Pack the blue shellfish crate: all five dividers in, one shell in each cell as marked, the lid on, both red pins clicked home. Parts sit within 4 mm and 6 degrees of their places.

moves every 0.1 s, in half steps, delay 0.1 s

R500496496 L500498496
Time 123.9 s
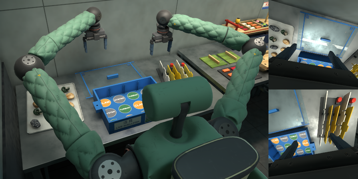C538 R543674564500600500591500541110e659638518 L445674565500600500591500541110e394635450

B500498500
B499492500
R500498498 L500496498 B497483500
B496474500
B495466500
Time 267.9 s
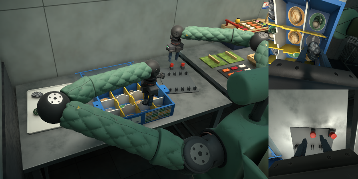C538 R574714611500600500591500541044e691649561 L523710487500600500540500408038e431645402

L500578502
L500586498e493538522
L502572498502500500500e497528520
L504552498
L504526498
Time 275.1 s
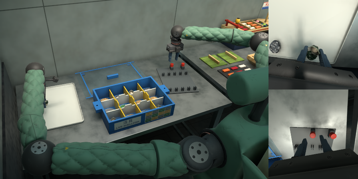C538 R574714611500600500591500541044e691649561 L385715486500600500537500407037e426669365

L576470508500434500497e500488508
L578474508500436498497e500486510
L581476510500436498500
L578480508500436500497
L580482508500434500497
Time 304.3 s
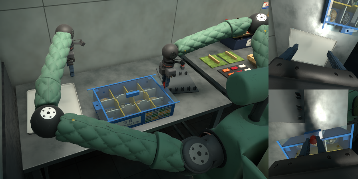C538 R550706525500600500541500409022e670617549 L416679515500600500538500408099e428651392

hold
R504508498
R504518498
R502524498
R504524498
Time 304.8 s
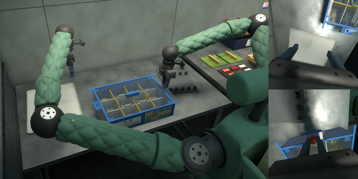C538 R550708525500600500541500409022e670618550 L416679515500600500538500408099e428651392

R504522498e482512507
R504524500
hold
R504516500
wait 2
R504508498
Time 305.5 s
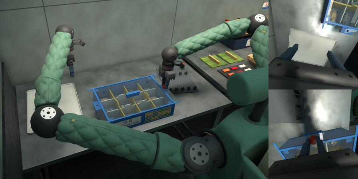C538 R550710525500600500541500409022e669618550 L416679515500600500538500408099e428651392

R504500498
R504496498
R504492498
hold
hold
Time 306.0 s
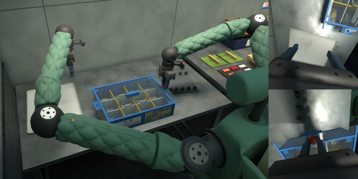C538 R550710525500600500541500409022e670618550 L416679515500600500538500408099e428651392

hold
hold
R504494498500500500522
R504496498
hold
hold
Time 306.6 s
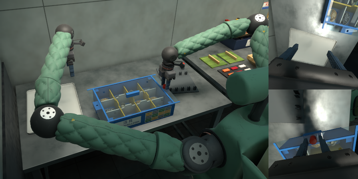C538 R550709525500600500541500409044e670618550 L416679515500600500538500408099e428651391

hold
R502494500
R502472500
R506450508
R522450539e528498499
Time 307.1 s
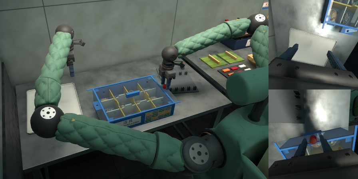C538 R550708525500600500541500409044e670618550 L416679515500600500538500408099e428651392

R542468576e548512506
R553488598e555528511
R555498604e555536515
R553504602e547536514
R551504602e543534512
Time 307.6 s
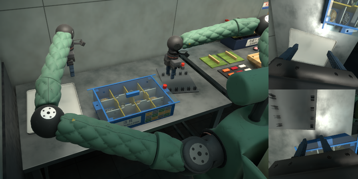C538 R561701546500600499541500409044e687622551 L417679515500600500538500408099e428651392

R553508600e539534512
R553508602e535532510
R555510606
R555512604
R553514602
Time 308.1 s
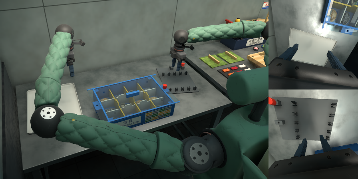C538 R573703570500600500541500409044e697627552 L416679515500600500538500408099e428651391

R551514600e515534511
R551516600e510530510
R553516604e506530510
R553520600e503532512
R551522596
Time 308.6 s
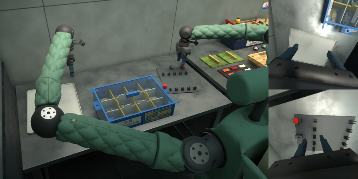C538 R587708599500600499541499409044e705636553 L416679515500600500538500408099e428651391

R542526576
R531524555
R515514525
hold
hold
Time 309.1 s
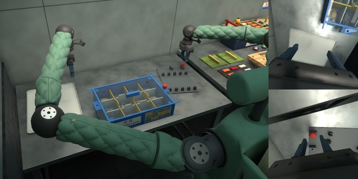C538 R595714614500600499541499409044e707641555 L416679515500600500538500408099e428651391

hold
hold
R500524500
R500546500
R500552498
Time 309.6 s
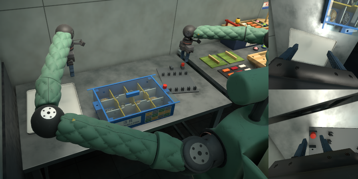C538 R595717614500600500541500409044e706643556 L416679515500600500538500408099e428651391

R500538498500500500460e480518511
R502520498500500500460
R502508498500500500460
R502500500500500502468
hold
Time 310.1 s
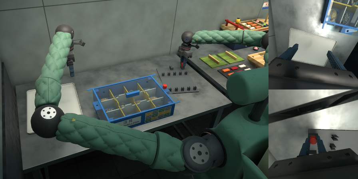C538 R594724614500600500541500409023e705645556 L416679515500600500538500408099e428651391

hold
hold
hold
hold
R502472498
R502442496
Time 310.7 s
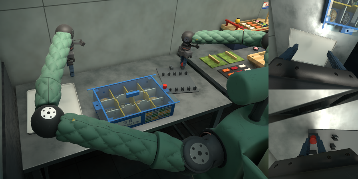C538 R594723614500600500541500409022e706645556 L416679515500600500538500408099e428651391

R494412490
R481404477e474462493
R456424454e458462498
R431450431e444470503
R420476422e436480507
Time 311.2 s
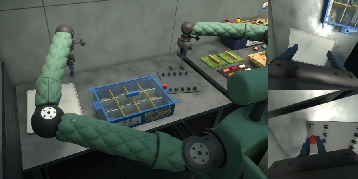C538 R586705606500600500541500409022e701635554 L416679515500600500538500408099e428651391

R416482418500500500500
R418484418
R420486418
R418488418e420484504
R416490416e414482502
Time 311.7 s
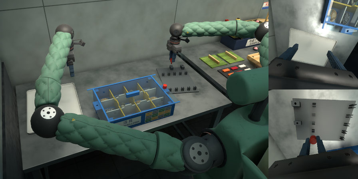C538 R566701587500600500541500409022e690630555 L416679515500600500538500408099e428651391

R416490416e414486500
R416490416e412492500
R418490420e412492496
R416490418e406492494
R418492418e406494492
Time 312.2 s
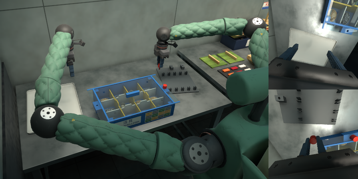C538 R543700566500600500541500409022e670624553 L416679515500600500538500408099e428651391

R420492418e405496490
R418494418e403498487
R416494416e399500483
R416494416e397502479
R418494418e399504477
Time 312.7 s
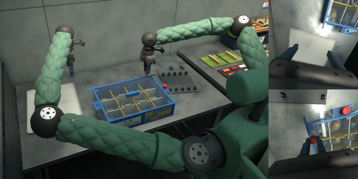C538 R519699543500600500541500409022e644620548 L416679515500600500538500408099e428651391

R418494418e399506475
R416496416e394508469
R416496418e394510465
R416498416e394514461
R416498416e396516459
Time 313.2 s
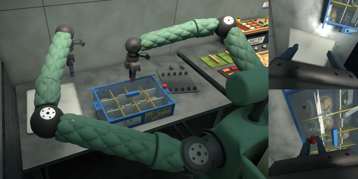C538 R496698522500600500541500409022e620619539 L416679515500600500538500408099e429651392

R418498416e396518455
R420498420e400520453
R418498416
R418500420
R416502416
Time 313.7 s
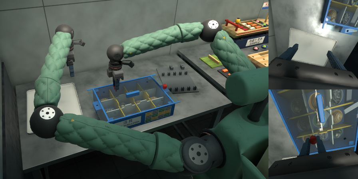C538 R474699501500600500541500409022e597621526 L416679515500600500538500408099e429651392

R418504418
R420506420e403534431
R437510437
R456510452
R479506475
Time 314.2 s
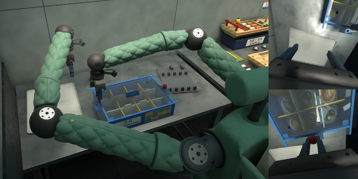C538 R456701485500600500541500409022e580625514 L416679515500600500538500408099e429651392

R496500492
hold
hold
R502498498
R502502498
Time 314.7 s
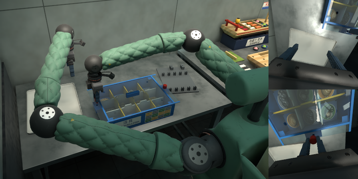C538 R454702483500600500541500409022e577626512 L416679515500600500538500408099e429651392

R504508498
R504514500
R504514500
R504512500
hold
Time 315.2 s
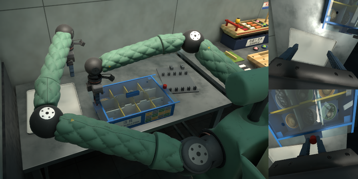C538 R455706483500600500541500409022e577628512 L416679515500600500538500408099e429651392

hold
hold
R502508498
R502518498
R504526498
R504526500
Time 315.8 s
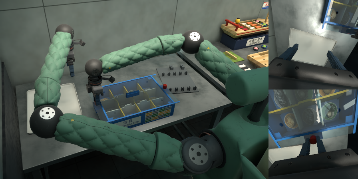C538 R454708483500600500541500409022e577629512 L416679515500600500538500408099e429650392

R504524500
R504526500
R504524500
R504518500
hold
hold
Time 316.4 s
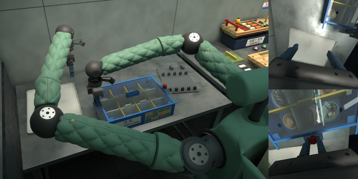C538 R454710483500600500540500409022e576630513 L416679515500600500538500408099e429651392

R504508500
R504500500
R504496500
R504494500
R504492500
hold
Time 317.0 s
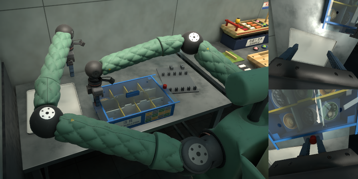C538 R454710483500600500541500409022e576630513 L416679515500600500538500408099e429651392

hold
R504494500500500500522
R504496500
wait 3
R504494498
R504478498
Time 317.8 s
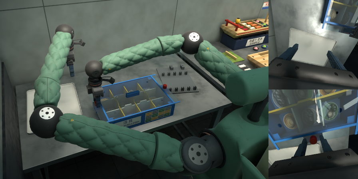C538 R455709483500600500541500409044e577630513 L416679515500600500538500408099e429650392

R508454498502500500540
R522430495500500500540
R539416488500500500535e522464497
R553412487e532458502
R561412485e538456506
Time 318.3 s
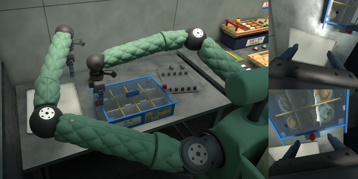C538 R460695481500600500541500409100e584619513 L416679515500600500538500408099e429651392

R565418485e541460510
R565426485e541464510
R555452487
R543474488
R526490493
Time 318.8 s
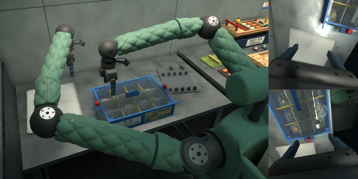C538 R475678478500600500541500409100e596608516 L416679515500600500538500408099e429651392

hold
hold
hold
hold
hold
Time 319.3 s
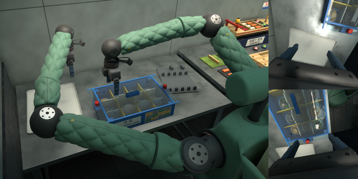C538 R476678477500600500541500409100e597608516 L416679515500600500538500408099e429651392

R504496500
R504496500
hold
hold
hold
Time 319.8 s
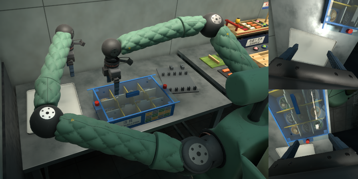C538 R477678477500600500541500409100e597608516 L416679515500600500538500408099e429651392

hold
hold
hold
hold
hold
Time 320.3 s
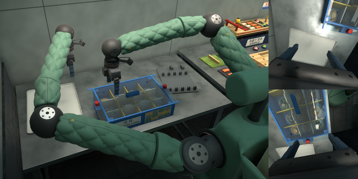C538 R477678477500600500541500409100e597608516 L416679515500600500538500408099e429651392

done
